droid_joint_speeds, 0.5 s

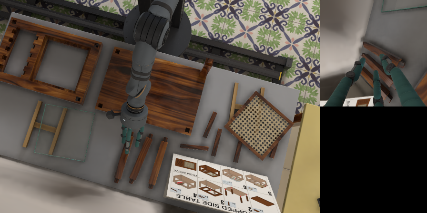R joints -65 71 69 85 -14 -20 -132, 740 100 105, 68 2 -73, -35 -87 -35, 50. Torso joints 788. Base. Camera 735 231 1350, -15 -4 -99, -28 96 0

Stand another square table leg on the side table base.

[0.02, 0.02, 0.15, -0.13, 0.10, -0.05, -0.09, 0.61, 0.000, 0.000, 0.000, 0.000]
